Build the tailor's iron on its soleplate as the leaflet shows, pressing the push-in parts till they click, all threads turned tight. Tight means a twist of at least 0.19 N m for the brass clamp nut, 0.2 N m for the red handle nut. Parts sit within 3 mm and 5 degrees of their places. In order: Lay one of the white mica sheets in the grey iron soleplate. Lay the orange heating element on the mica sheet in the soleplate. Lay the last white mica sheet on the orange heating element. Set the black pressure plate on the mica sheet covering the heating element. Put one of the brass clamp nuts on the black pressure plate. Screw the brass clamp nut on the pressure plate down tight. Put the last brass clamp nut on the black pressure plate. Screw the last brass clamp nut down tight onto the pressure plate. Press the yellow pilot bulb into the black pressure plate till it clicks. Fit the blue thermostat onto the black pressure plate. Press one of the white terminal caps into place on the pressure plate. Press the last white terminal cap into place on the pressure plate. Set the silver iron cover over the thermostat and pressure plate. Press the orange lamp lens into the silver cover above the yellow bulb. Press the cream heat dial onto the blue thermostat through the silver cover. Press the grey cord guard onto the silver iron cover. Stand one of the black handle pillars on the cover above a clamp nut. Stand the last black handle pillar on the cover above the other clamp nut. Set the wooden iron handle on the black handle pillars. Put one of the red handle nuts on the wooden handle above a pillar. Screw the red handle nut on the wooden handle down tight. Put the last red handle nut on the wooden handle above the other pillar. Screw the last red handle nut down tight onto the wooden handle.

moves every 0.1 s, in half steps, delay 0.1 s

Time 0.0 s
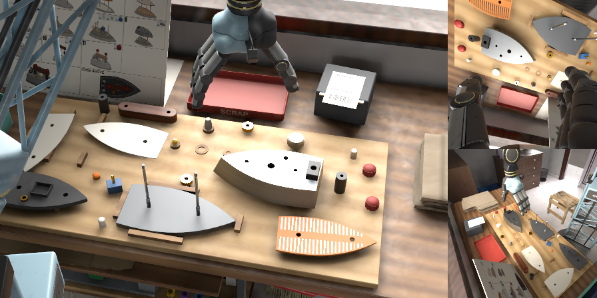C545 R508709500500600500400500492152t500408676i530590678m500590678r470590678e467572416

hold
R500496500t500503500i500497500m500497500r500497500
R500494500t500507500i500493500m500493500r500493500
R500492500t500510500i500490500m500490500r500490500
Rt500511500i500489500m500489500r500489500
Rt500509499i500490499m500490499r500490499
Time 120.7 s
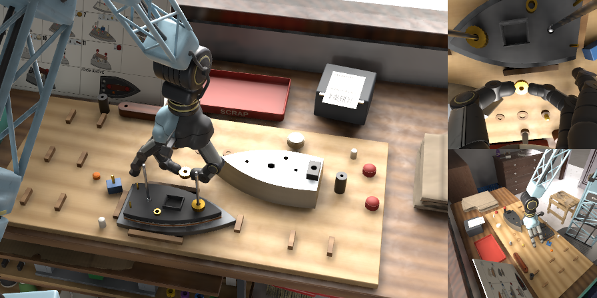C545 R478760492497600495407499537020t500475658i530600673m500519660r470607671e449596439

R488412487500474500500e475446446
R475416474500446500500i500497502r500500499e476442438
R465422464500422500500r500497502e478442431
R458434454500408500500r500495503e483446428
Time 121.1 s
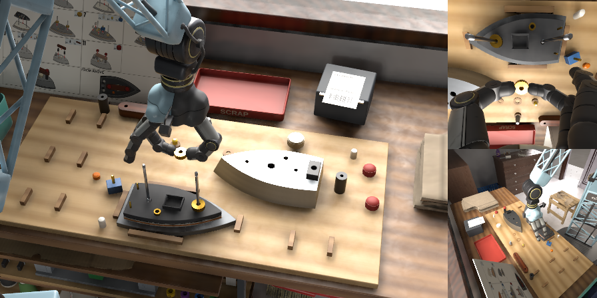C545 R476743490498600495402499520020t500475658i530597675m500519660r470606671e444585428

R457444453500404500500r500494503e484452429
R455452454497402500500i500499500r500498501e484458432
R456458455497404500500r500498500e486464435
R463466461498416501500r500498501e488470444
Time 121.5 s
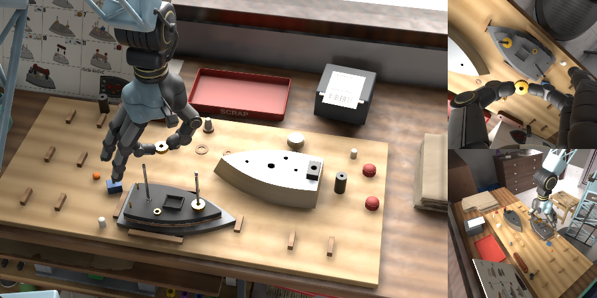C545 R467731481502600495410500456020t500475658i530595676m500519660r470600674e441574414

R469476466498430501500
R478486477498450501500r500496502
R484494485500468500500
R494498492500484500500
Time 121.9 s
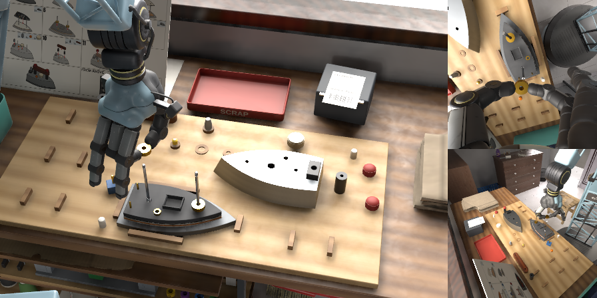C545 R461726474505600496444499417020t500476658i530594676m500519660r470598675e438569404

hold
R501500502
hold
hold
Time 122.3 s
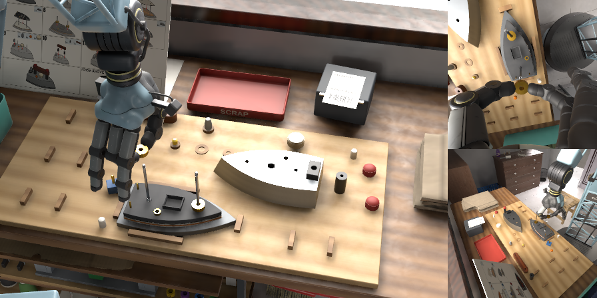C545 R460726473506600496450499413020t500476658i530594676m500519660r470596676e438569403

R500514500501502502500
R501528502502500503500
R501536502502500503500
R501534502
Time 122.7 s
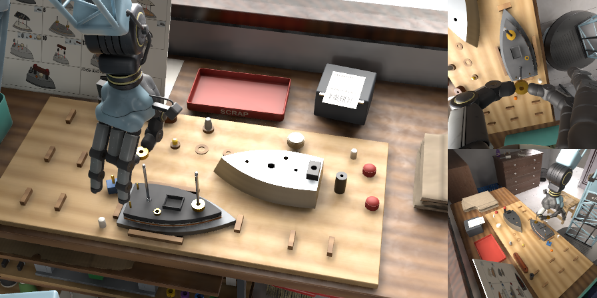C545 R460729473505600497449499414020t500476658i530594676m500519660r470596676e440570405

R498526501
R500518500
hold
hold
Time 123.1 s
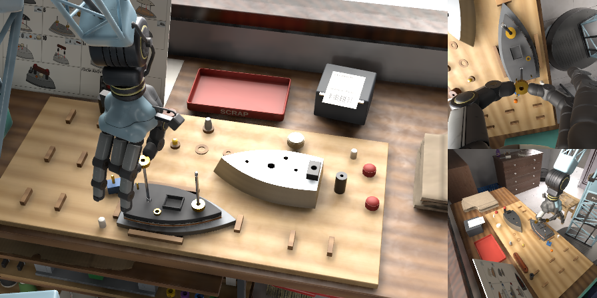C545 R460734473504600497449500414020t500476658i530594676m500519660r470596676e442572408

hold
hold
R500514500
R498530501
R498554501
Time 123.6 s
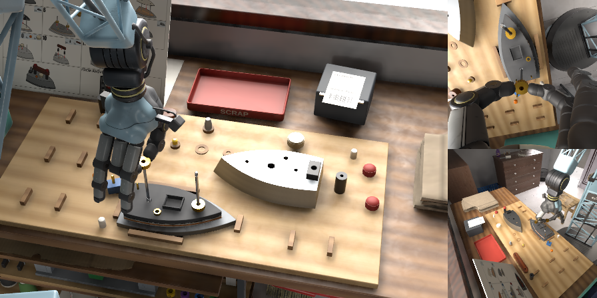C545 R460735473504600497449500414020t500476658i530594676m500519660r470596676e442573409

R500568500
R499578498
R500576500
R500560500
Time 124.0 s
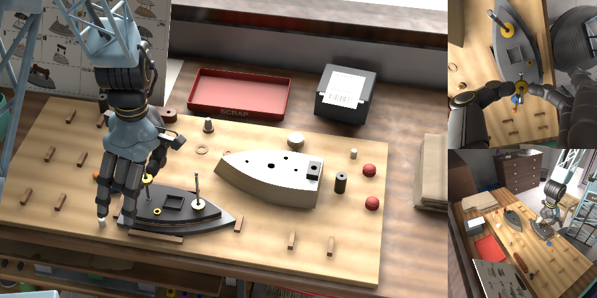C545 R460748473504600497449499414020t500475658i530594676m500519660r470596676e446579418

R500540500
R500522500
R499514498
R500506500
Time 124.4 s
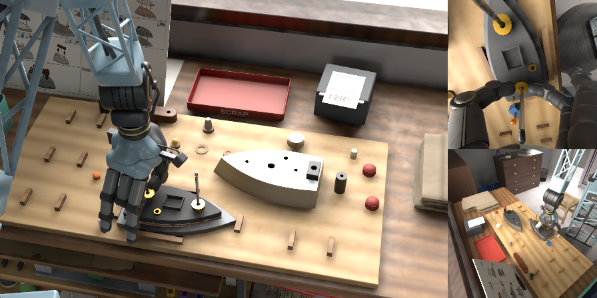C545 R460757473504600497449499414020t500476658i530594676m500519660r470596676e448584426

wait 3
R500500500t500502499m500496499
Rt500499500m500499500
Rm500501500
Rt500499500
Rt500499500m500501500
Rt500498500m500501500
